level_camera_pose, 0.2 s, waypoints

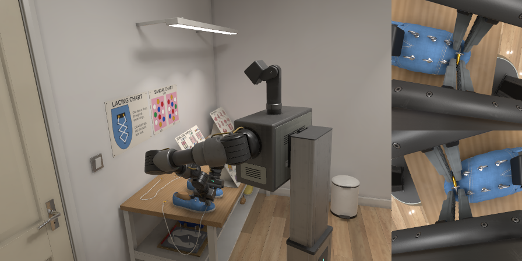R 31 791 1458, -21 94 -27, -89 -7 45, 8. L 10 795 1421, 16 88 44, 89 7 -46, 5. Base. Camera 852, -2 25 97, 100 7 0
R508698615479594473411493545008 L503699605516588544589507454005 B500500500

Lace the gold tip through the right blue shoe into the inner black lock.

R508699614479594473411493545009 L503699605516588544589507454000
